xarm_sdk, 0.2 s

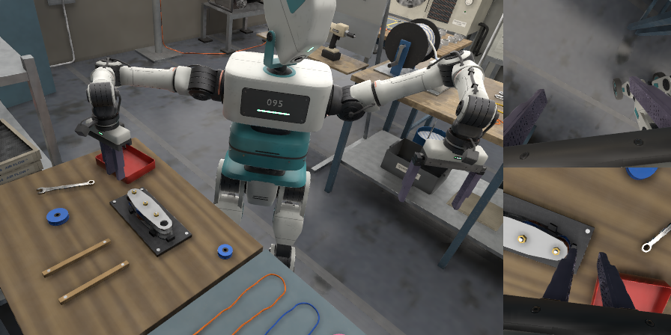R 327 -444 116, 0 1 -100, -46 -89 -1, 32. L 398 429 242, 0 0 -100, 0 -100 0, 128. Base. Camera 1155 -7 845, -79 -3 -61, -11 99 9
right.set_servo_cartesian([327.3, -443.8, 115.7, -179.4, 0.2, -27.1])
right.set_gripper_position(213)
left.set_servo_cartesian([398.5, 428.8, 241.6, 179.9, -0.1, 0.1])
left.set_gripper_position(850)
base.move(0.0, 0.0, 0.0)

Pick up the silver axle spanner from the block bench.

right.set_servo_cartesian([324.0, -497.4, 101.7, -179.7, -0.2, -35.6])
left.set_servo_cartesian([398.5, 428.7, 241.6, 180.0, -0.1, 0.1])
base.move(-0.3, 0.0, 0.0)
